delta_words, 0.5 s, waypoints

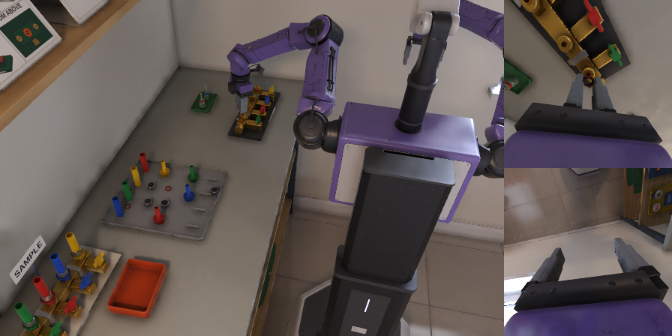R 582 755 1350, 0 100 0, -97 0 26, 94. L -45 944 1355, 0 100 1, 45 1 -89, 20. Base. Camera 1046, 0 68 73, 100 1 0

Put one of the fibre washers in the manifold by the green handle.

R right 0 L right 1 down 11 tipaway 0 close 3 B500500500
